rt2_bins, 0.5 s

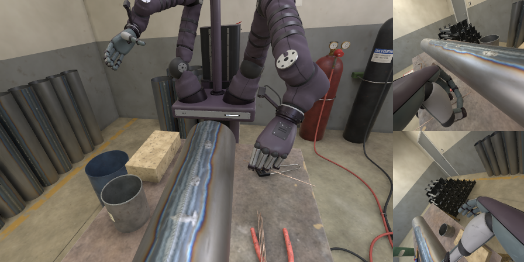R 451 -236 379, 72 61 -33, 51 -79 -34, 114, tips 15 -24 137, 21 109 141, 4 109 141, -13 110 136, -28 111 118. L 671 223 108, -6 -28 -96, -95 32 -4, 0, tips 17 -34 121, 18 -46 123, 7 -36 72, -9 -34 63, -23 -33 56. Camera 1103 210 474, -82 -26 -51, -26 96 -8

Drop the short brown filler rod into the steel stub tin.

0 128 128 128 128 128 128 0 128 128 128 128 128 128 128 128 128 128 128 128 128 128 128 170 88 197 93 136 177 255 128 128 128 128 128 128 128 128 128 128 128 128 128 128 128
